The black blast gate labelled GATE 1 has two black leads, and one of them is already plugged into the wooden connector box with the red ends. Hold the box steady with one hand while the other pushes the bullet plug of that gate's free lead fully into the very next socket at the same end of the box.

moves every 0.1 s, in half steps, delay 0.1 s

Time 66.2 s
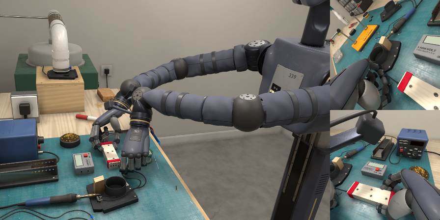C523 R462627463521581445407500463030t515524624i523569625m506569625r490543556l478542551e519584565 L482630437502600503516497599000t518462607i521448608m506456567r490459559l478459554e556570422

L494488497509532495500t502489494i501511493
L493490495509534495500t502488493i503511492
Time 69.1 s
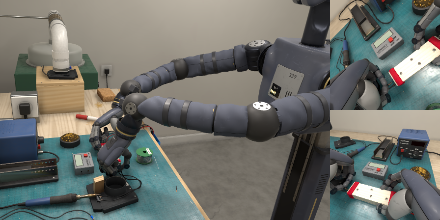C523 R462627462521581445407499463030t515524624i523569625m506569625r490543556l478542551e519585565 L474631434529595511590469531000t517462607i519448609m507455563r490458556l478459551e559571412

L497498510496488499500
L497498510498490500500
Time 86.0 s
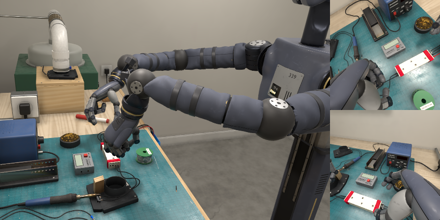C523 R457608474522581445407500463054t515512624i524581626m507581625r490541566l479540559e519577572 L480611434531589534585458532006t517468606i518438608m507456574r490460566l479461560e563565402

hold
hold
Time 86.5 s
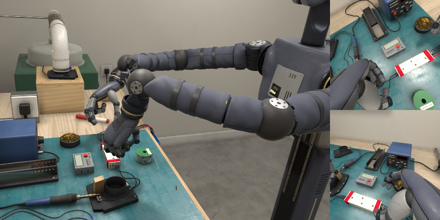C523 R457608474522581445407500463054t515512624i524581626m507581625r490541566l479540559e519577572 L480611434531589534585458532006t517468606i518438608m507456574r490460566l479461560e563565402

done
